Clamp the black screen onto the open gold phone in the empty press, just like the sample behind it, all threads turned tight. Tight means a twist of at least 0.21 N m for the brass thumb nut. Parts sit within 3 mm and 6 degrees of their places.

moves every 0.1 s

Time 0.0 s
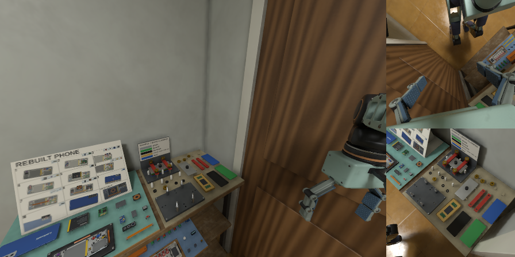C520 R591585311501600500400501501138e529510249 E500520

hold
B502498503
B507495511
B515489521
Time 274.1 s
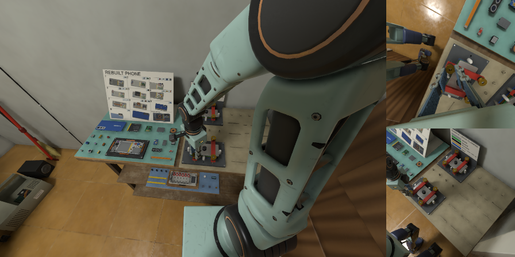C549 R503639333507600503453500588025e524502280 E500549

R500500499500560500500
R500500499500560500500e498502505
R500500499500559500500
R500500499500552500500
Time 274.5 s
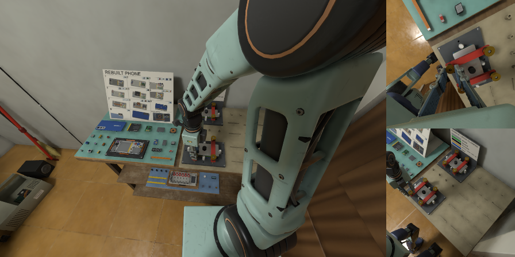C549 R503639332507600497537500593025e523503282 E500549

R499500499500540500500
R500500500500523500500
R500500500500508500500
hold
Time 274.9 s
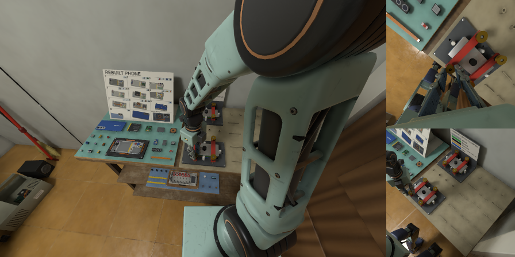C549 R503639332506600496563500578025e522503283 E500549

hold
R500500500500484500510
R500500501501467500500
R500500501501453501500
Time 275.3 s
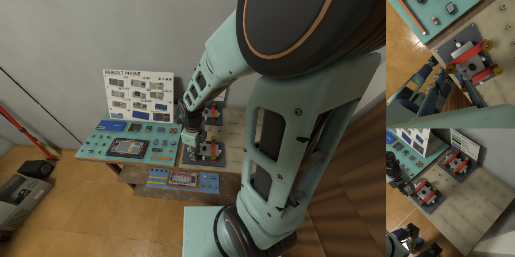C549 R503639333507600498534499594035e522503282 E500549

R500500501500445501500
R500501501500440500500
R499501501500440501500
R499500500499440501500
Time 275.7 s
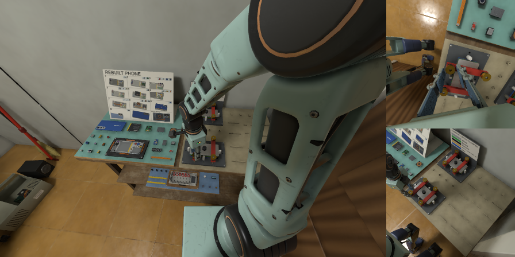C549 R503639333505600503450500587035e525503281 E500549

R500500501499440501500
R500501500500440500500
R499501500500440500500
R499500500499440500500
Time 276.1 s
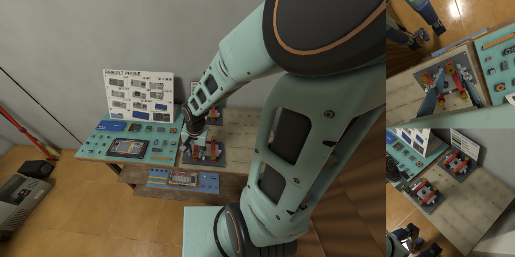C549 R503640333501600505401500515035e527502280 E500549

R499500500499440500500
R499500500499440500500
R500501499499440500500
R500501500499439500500
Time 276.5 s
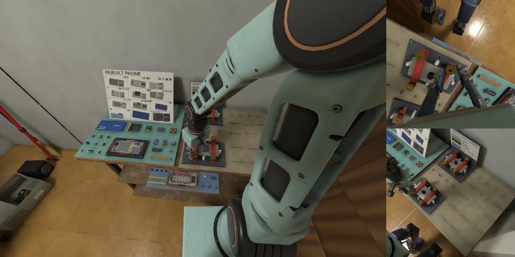C549 R503640333498600503419500441035e530502282 E500549

R500500500500440500500
R500500499500441499500e511502507
R500500499500440499500
R500501500500439499500
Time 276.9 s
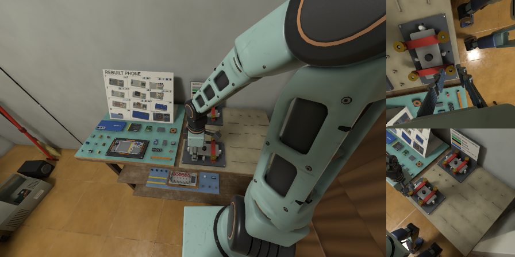C549 R503640333498600500506500400035e535503285 E500549

R500501500500441500500
R500500500501440500500
R501500500501440500500
R501501499501440499500
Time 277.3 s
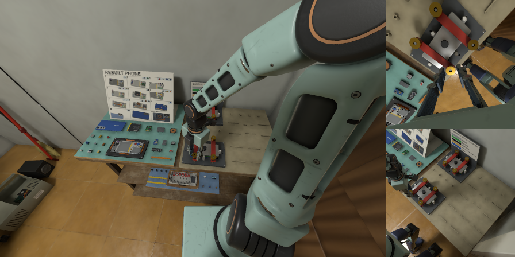C549 R503640333500600499582500443035e539505288 E500549

R500501500501442500500
R500500500501449500500
R500500501501462500486
R500500500500493500500
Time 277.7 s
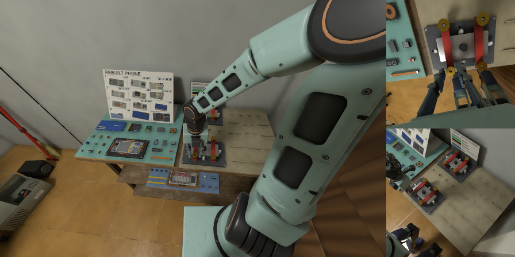C549 R503640333501600500600499504031e544506290 E500549

R500500500500524500500
R500500500500546500500
R500500500500556500500
R500500500500559500493
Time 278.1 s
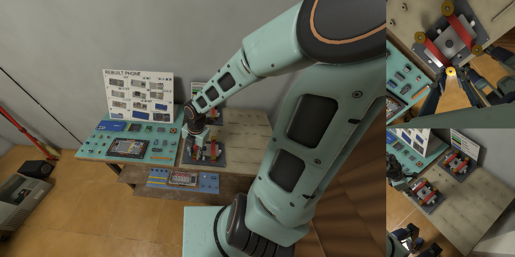C549 R503640333500600500580500439026e540505288 E500549

R500500500500559500504
R500500500500560500500
R500500500499559500500
R500500500499559500500
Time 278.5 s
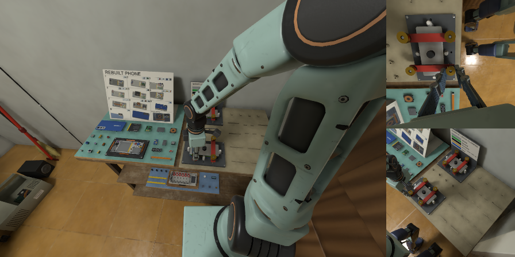C549 R503640333500600500515500401026e535504286 E500549

R500500500499561500500
R500500500500560499500
R500500500500561499500
R500500500500559500500
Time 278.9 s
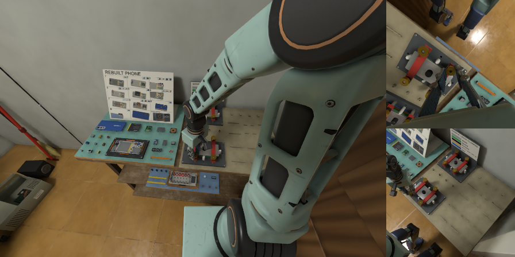C549 R503640333501600500424501436026e531503284 E500549

R500500500500560500500
R500500500500560500500
R500500500500559500500
R500500500500560500500
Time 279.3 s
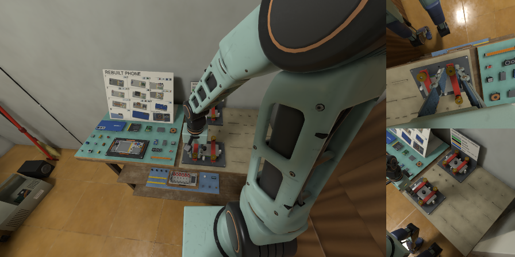C549 R503640333501600500402500519026e528503283 E500549

R500500500500559500500
R500500500500560500500
R500500500500560500500
R500500500500560500500
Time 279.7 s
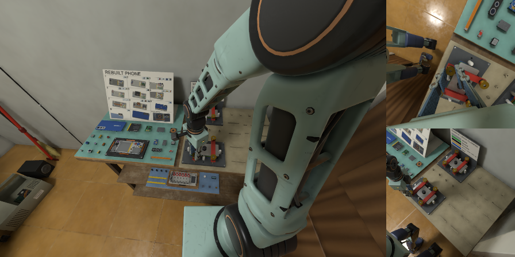C549 R503640333501600500453500588026e525503282 E500549

R500500500500560500500
R500500500500560500500
R500500500500559500500
R500500500500552500500
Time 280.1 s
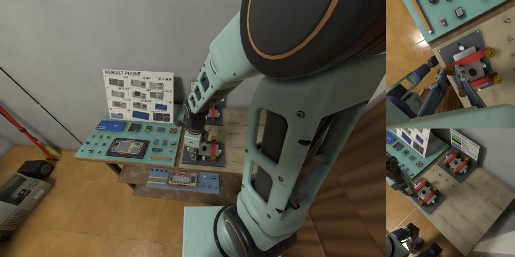C549 R503641333500600500537500593026e523503281 E500549

R500500500500541500500
R500500500500524500500
hold
hold
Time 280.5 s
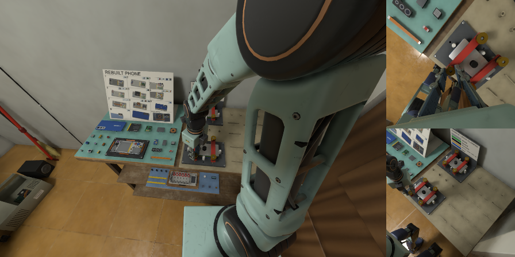C549 R503641333500600500563500578026e522503281 E500549

R500500500500484500510
R500500500500466500509
R500500500500452500500
R500500500500444500500e508500504
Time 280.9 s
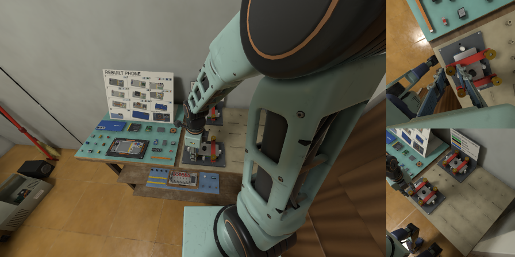C549 R503641333501600500513500599035e523503281 E500549

R500500500500441500500
R500500500500441501500
R500500500500439500500
R500500500500440500500
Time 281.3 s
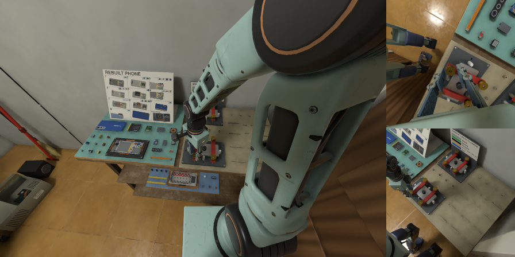C549 R503641333500600501432500573035e526503282 E500549

R500500500500440500500
R500500500500440500500
R500500500500441500500
R500500500500440500500
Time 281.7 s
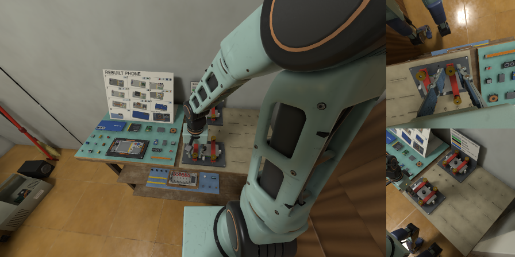C549 R503641333500600501400500493035e528503283 E500549

R500500500500439500500
R500500500500440500500
R500500500500441500500
R500500500500440500500
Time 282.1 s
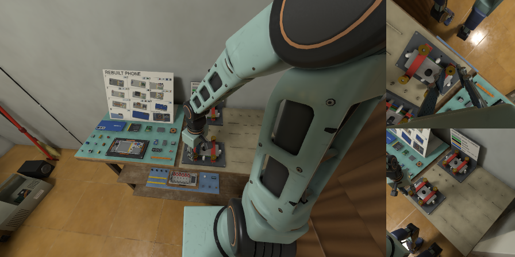C549 R503641333500600500434500425035e531503284 E500549

R500500500500440500500
R500500500500440500500
R500500500500440500500
R500500500500440500500
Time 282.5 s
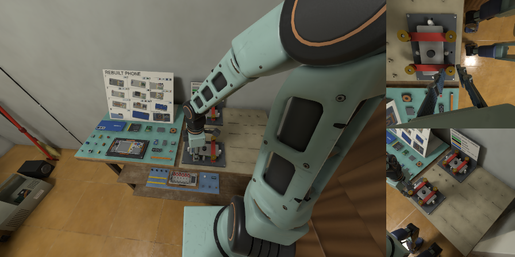C549 R503641333501600500517500402035e534504286 E500549

R500500501501440500500
R500500500500440501500e515503506
R500500499500440500500
R501500500500442500500
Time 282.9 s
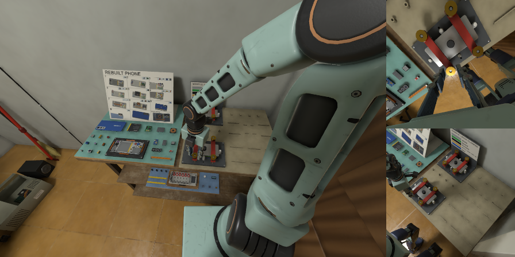C549 R503641333501600500593499462035e540505288 E500549

R500500500500449500500
R500500501500461501486
R500500500500492500500
R500500500500525500500
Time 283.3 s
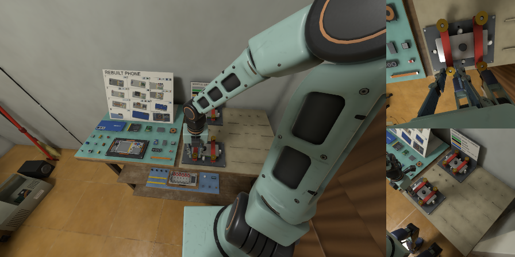C549 R503641333501600500600499500030e544506290 E500549

R499500500500545500500
R500500500500556500500
R500500500500559500500
R500500500500560500493
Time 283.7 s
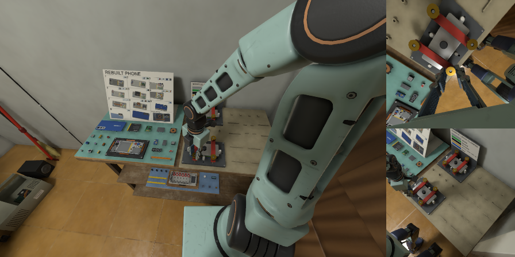C549 R503641333500600500572500431027e538504288 E500549

R500500500500560500504
R500500500500561500500
R500500500499560500500
R500500500499559500500
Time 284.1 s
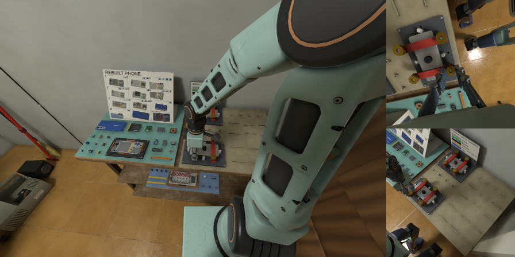C549 R503641333500600500480500402027e533503285 E500549

R499500500499559500500
R499500500500560500500
R500500500500559500500
R500500501500560500500
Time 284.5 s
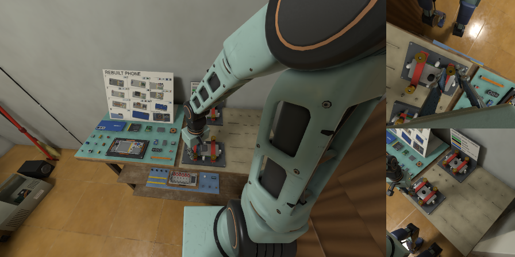C549 R503641333500600501411500454027e530503284 E500549

R500500501499561500500
R500500501499560500500
R500500501500559500500
R500500500500560500500
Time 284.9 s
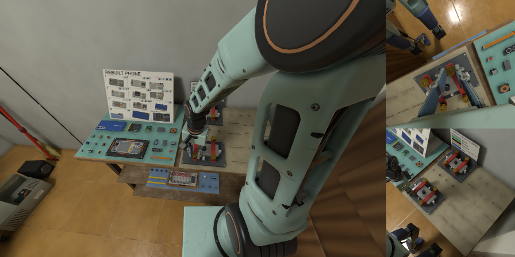C549 R503641333500600500409500541027e527503283 E500549

R500500501500560499500
R500500501500559499500
R500500500500560500500
R500500500500561500500
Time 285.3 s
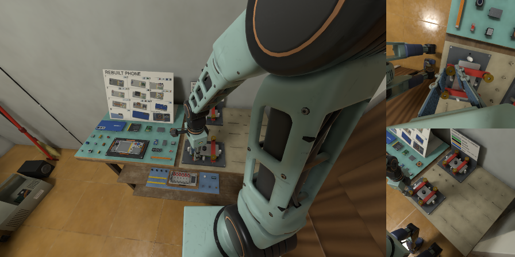C549 R503641333500600500474500597027e524503282 E500549

R500500500500560500500
R500500500500558500500
R500500500500552500500e499500501
R500500500499541500500
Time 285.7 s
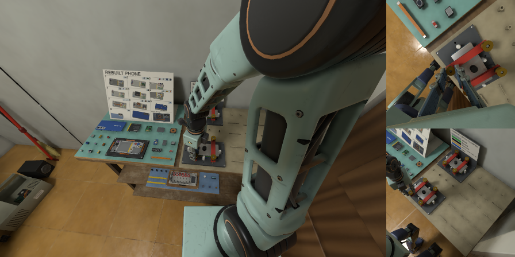C549 R503641333500600500545500589027e523503281 E500549

R500500500499523500500
R500500500500508500500
hold
hold
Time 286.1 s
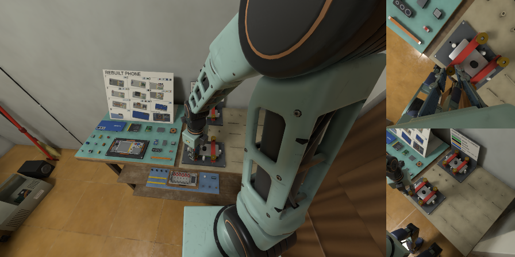C549 R503641333500600500563500578027e523503282 E500549

R500500500500484499510
R500500500500466499508
R500500500500453500500
R500500500500445501500
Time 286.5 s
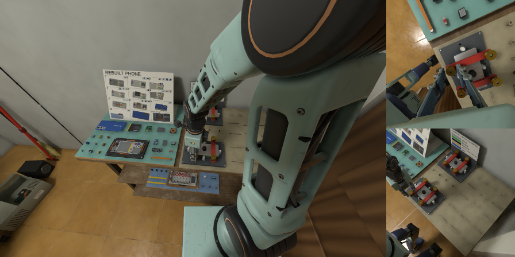C549 R503641333500600500513500599035e523503282 E500549

R501500500500442500500
R500500500500441500500
R500500500500440500500
R500500500500440500500
